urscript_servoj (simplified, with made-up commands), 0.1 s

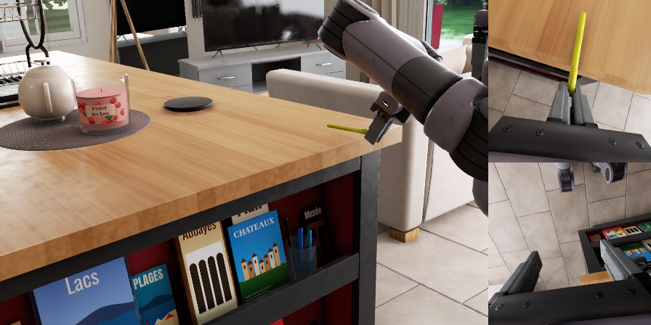R joints 120 43 -81 115 -56 106 -100, 314 -172 1035, 0 0 -100, 0 100 0, 94. L joints 117 2 -112 93 84 -72 -78, 489 -9 890, 52 7 -85, 17 -99 2, 10. Torso joints 253. Camera -361 941 1272, 78 -54 -33, -59 -81 -5
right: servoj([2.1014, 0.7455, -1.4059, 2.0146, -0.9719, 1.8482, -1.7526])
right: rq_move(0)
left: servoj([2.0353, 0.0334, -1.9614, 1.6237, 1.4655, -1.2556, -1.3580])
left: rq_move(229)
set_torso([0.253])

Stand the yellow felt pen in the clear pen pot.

right: servoj([2.0996, 0.7455, -1.4071, 2.0160, -0.9740, 1.8465, -1.7525])
left: servoj([2.1090, 0.0637, -1.9187, 1.6608, 1.5241, -1.2974, -1.1664])
left: rq_move(255)
set_torso([0.254])
